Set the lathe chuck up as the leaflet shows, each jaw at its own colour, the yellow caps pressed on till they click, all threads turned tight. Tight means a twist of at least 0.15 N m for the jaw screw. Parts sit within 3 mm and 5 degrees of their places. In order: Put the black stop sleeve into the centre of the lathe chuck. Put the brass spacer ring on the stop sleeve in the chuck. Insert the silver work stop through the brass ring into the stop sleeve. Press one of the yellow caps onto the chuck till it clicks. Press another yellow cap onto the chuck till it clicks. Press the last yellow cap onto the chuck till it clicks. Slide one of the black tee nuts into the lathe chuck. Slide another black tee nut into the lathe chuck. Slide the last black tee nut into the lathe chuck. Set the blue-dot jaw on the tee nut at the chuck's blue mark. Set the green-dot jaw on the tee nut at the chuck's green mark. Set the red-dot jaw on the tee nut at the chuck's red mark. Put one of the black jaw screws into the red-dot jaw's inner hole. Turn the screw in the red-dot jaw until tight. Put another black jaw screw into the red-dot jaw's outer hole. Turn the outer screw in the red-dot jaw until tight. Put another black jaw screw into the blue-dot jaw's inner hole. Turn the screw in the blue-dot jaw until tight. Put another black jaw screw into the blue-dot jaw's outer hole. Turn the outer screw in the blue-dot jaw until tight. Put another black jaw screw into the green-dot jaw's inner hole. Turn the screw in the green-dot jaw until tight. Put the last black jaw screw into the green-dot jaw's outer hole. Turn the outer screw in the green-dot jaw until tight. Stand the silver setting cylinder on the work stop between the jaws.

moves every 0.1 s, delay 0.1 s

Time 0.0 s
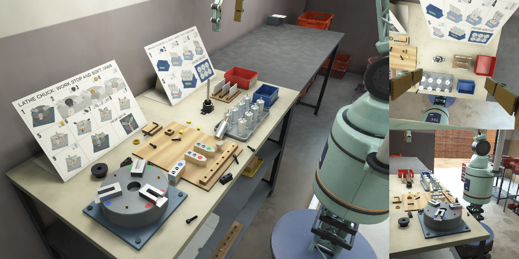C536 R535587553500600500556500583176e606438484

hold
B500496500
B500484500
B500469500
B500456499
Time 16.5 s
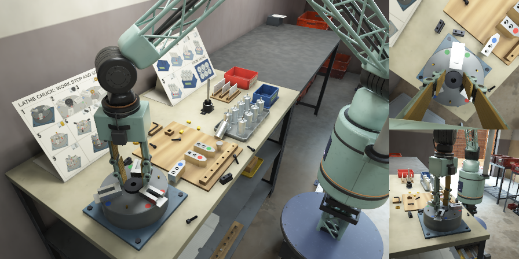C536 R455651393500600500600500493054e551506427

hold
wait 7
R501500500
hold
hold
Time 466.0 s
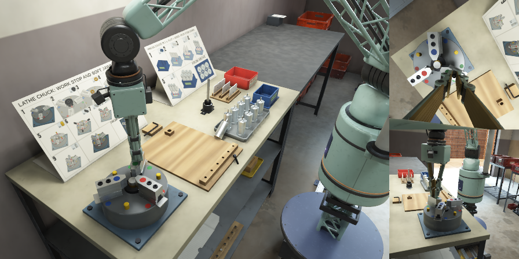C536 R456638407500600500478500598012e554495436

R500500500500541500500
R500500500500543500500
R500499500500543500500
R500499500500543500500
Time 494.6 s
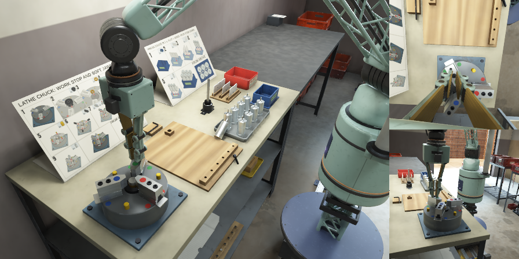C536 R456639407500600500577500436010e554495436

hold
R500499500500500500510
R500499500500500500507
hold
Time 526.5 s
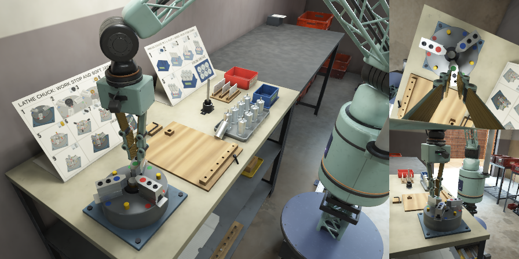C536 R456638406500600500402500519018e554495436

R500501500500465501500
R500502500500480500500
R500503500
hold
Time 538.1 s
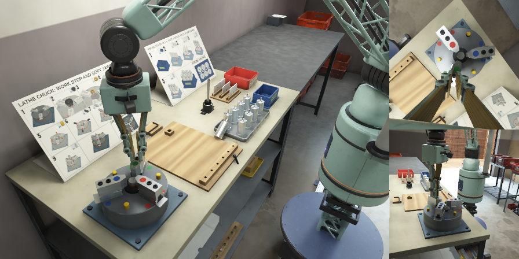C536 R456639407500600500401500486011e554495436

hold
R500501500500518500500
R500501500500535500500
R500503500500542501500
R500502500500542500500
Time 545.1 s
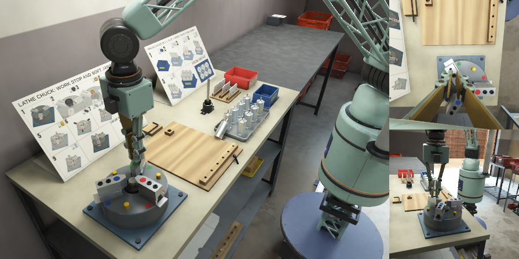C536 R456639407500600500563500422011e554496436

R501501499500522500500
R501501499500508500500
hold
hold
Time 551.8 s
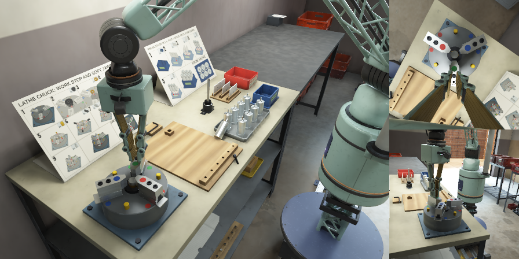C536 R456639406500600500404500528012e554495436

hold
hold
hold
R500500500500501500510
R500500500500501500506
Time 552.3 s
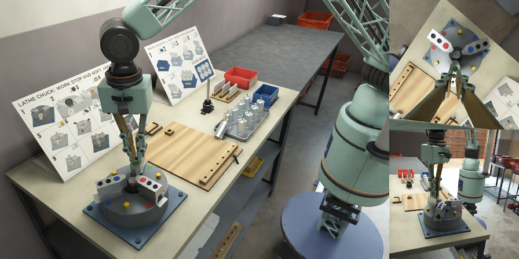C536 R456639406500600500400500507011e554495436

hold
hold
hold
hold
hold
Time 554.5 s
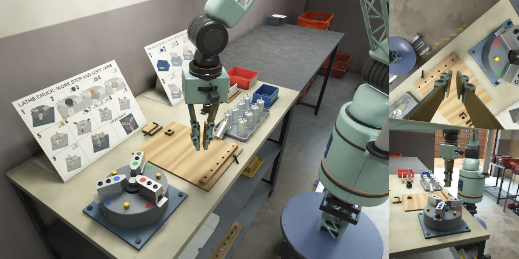C536 R508642423498600499402498483014e583468445

R555531517501491498500
R554530517500492498500
R550528515500493498500
R542524513500494498500
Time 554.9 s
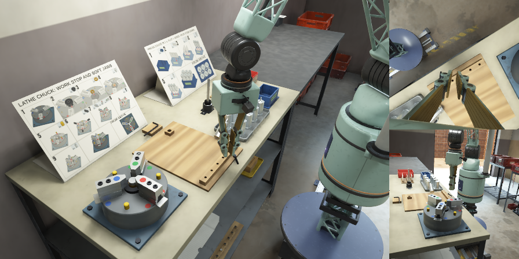C536 R533656430498600499405498470014e586466446

R527521508501496498500
R513517504501498498500
R503510500
R500504500
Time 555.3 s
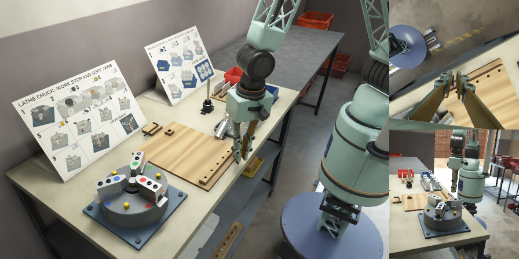C536 R541663433499600500406499466014e584468445

hold
hold
hold
hold
R500506501500499500500
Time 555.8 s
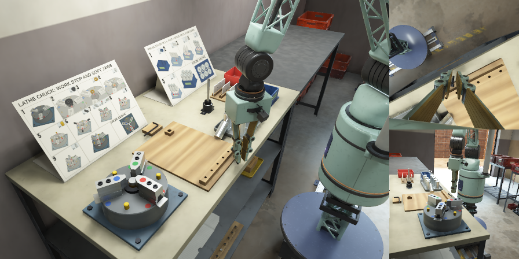C536 R541663433500600500406500466014e582469445

R500512502
R500516502
R500514501
R500512500
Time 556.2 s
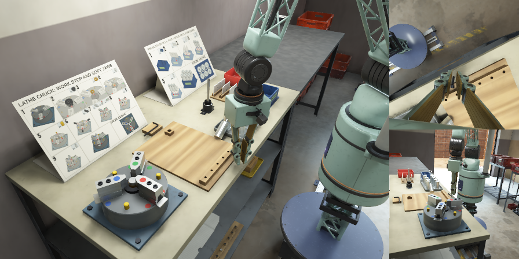C536 R541668433500600500406500466014e577472444

R500511500
R500507500
R500502500500500500487
hold
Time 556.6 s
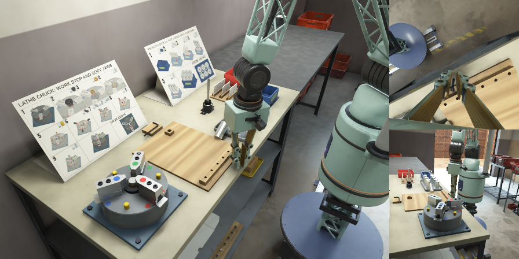C536 R540672433500600500406500466014e575474443

R500500500
hold
hold
hold
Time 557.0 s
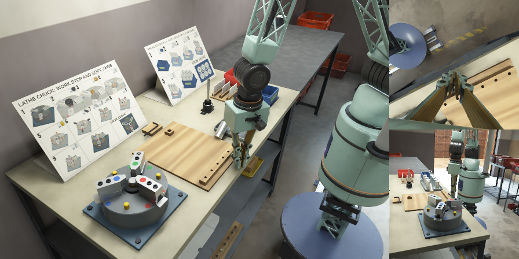C536 R541672433500600500406500466005e575474443

R500498500
R500490500
R499480501499501500500
R494470505497508499500
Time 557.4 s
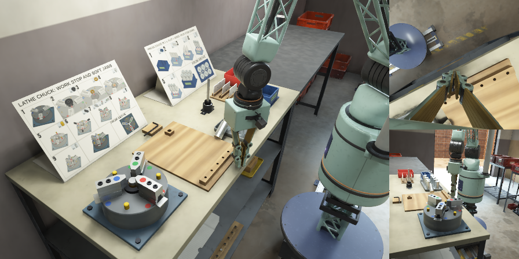C536 R540667433500600500406500466005e578472444

R487467510493516497500
R479473515489524497500
R472485518486527498500
R469495520486528499500
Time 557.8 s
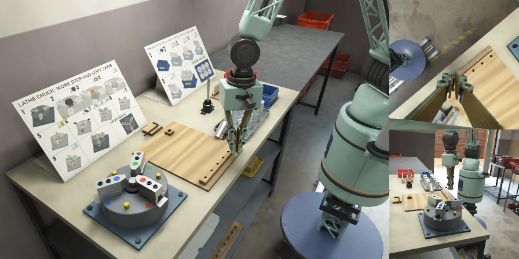C536 R535657438501599489400500491005e584466454

R468500521486528501500
R473505518488525503500
R479510514491521504500
R485514510494516504500
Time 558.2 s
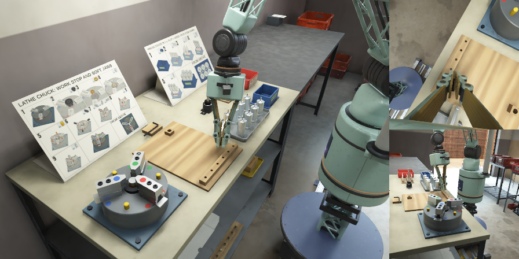C536 R522658446493595471405502531005e577470470

R490518508496512503500
R494518505497507503500
R497517503499503502500
R499511501
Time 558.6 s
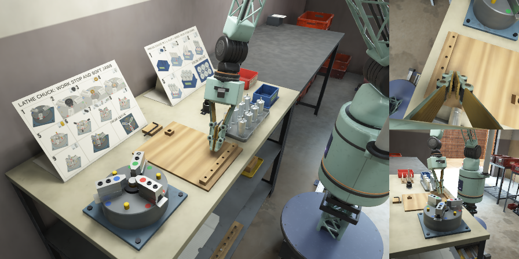C536 R519665448486594468409501541005e570475474

R500505500
hold
R501500500
hold
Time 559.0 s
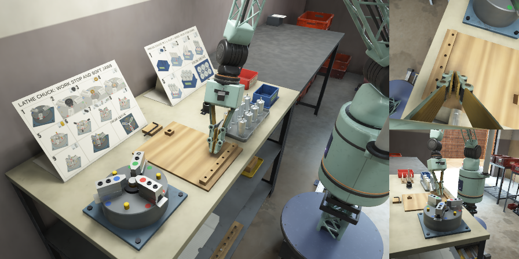C536 R519667448486594468409500541005e569476474

hold
hold
R500501500
R500503500
R500504500
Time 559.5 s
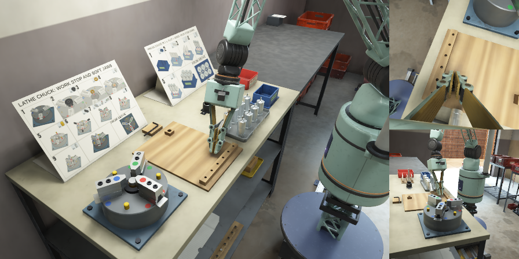C536 R519667448486594468409500541005e569476474

R500504500
R500504500500501500500
R500504500
R500503500
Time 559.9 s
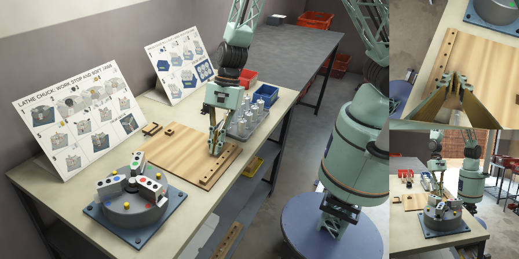C536 R519669448485594468409500542005e568477474

R500500500
hold
hold
hold
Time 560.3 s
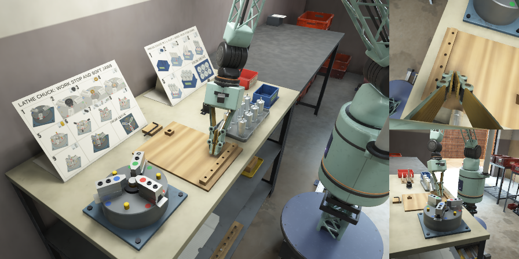C536 R519669448486594468409500542005e568477474

hold
hold
R500500500500500500510
R500500500500500500507
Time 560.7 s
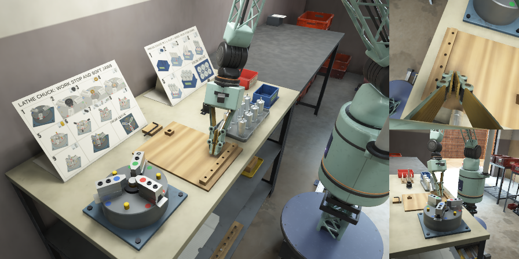C536 R519669448486594468409500542005e568477474

hold
hold
hold
hold
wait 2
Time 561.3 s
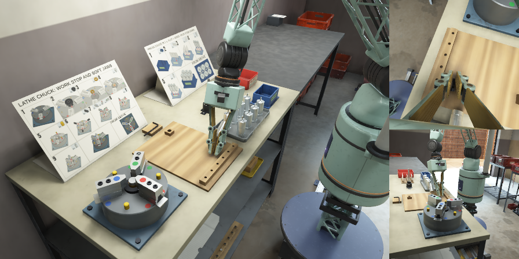C536 R519668448486594468409500542013e568477474

hold
hold
R500492501501500500500
R501484503503500499509
R503482505505500497500
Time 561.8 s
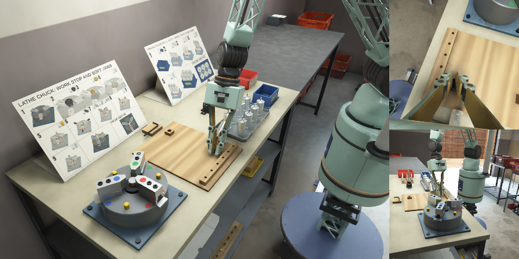C536 R519666448486594469409500542013e571474473

R503488507507500496500
R504492509509500496500
R504492508509500496500
R504492508509500496500
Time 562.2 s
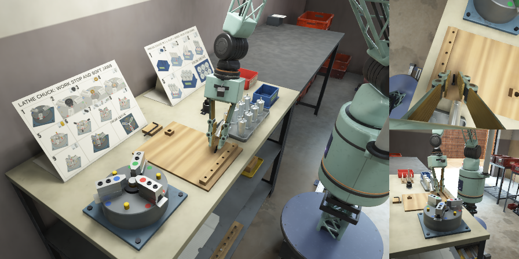C536 R521661451490597478409500542022e577470470

R504493509509500495500
R505493509510500495500
R504496511511500495500
R505500511512500495500
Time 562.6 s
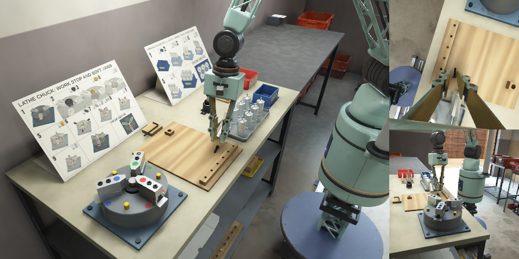C536 R523658455496599490409501542022e579468466

R503508508509500496500
R501513503
R500510501
hold
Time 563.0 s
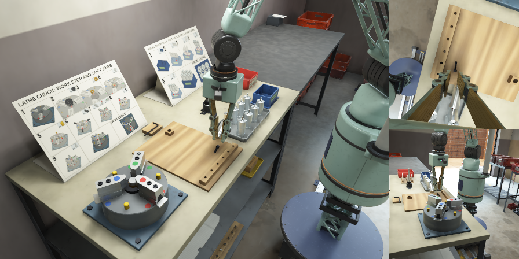C536 R524661458501600499409501542022e576471463

hold
hold
hold
R500502500
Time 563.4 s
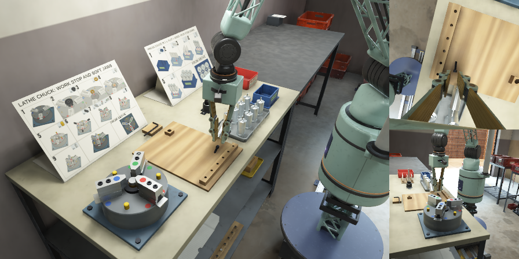C536 R524661458500600500409501542022e576471463

R499509501500497500500
R498516502500495500500
R498518502
R499515501
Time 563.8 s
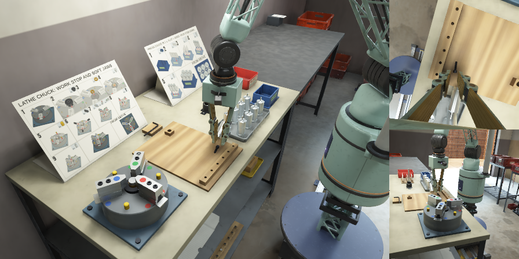C536 R523666458501600500408501538022e571475463

R500509500
R500503500500499501478
hold
hold
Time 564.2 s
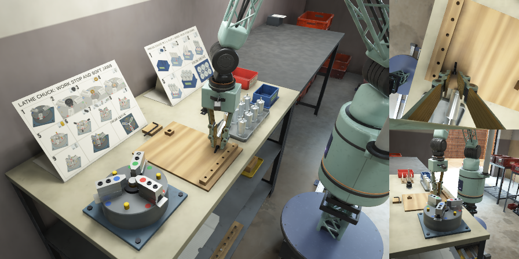C536 R523669458500600500407500537022e570476463

hold
hold
hold
R500499500
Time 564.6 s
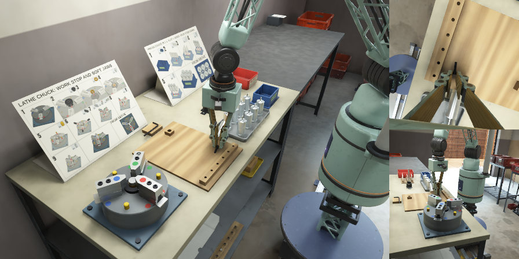C536 R523669458500600500407500537012e570476463

R500489499501500500500
R499477498502500499500
R494463494507498497500
R487455491513495494500
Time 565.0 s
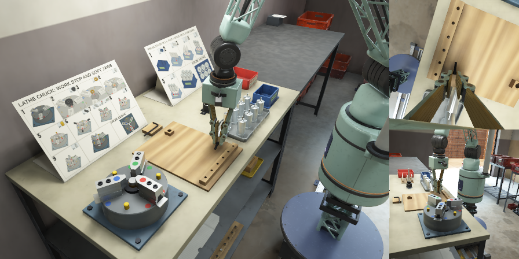C536 R522660457501600503407500536012e576471461

R480449486520493492500
R475446483525492492500
R469449478529491492500
R465455475530491493500
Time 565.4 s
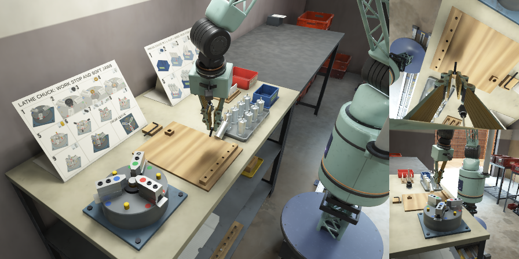C536 R513638450509594532403501525012e580470445

R461468472531491494500
R458478469530491495500
R456489467529491496500
R457496467527491498500
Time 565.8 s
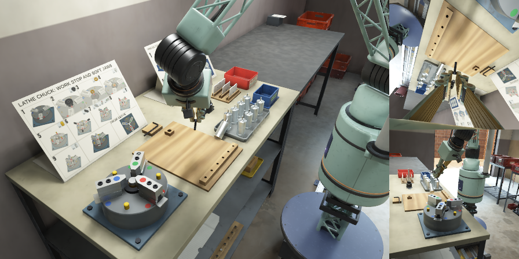C536 R496627438511575565401502515012e568487421

R458501468525491499500
R459501469524490500500
R460502470523490500500
R460501470524491501500
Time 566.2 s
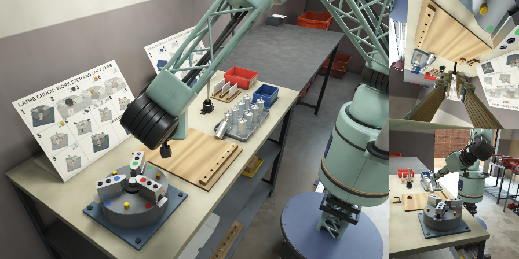C536 R479627425505551586400502504012e556512401

R460501469524491501500
R460502469524490502500
R462504471523490502500
R465508474522491502500
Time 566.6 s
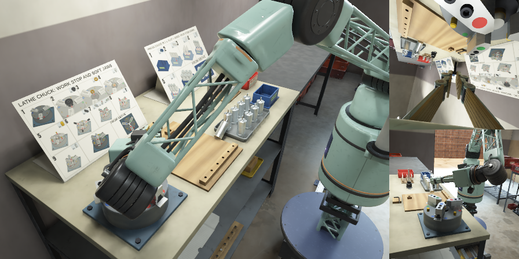C536 R463627412496525597400501495012e547540386

R476513482516493502500
R489516493
R498513499504496501500
hold
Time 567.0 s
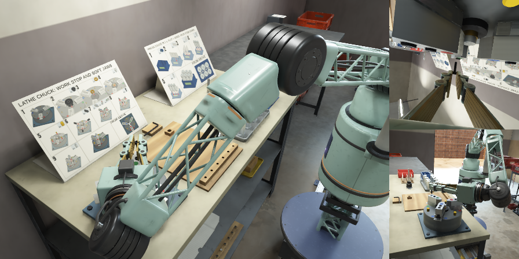C536 R457632408490510599401500490012e544556380

hold
hold
hold
hold
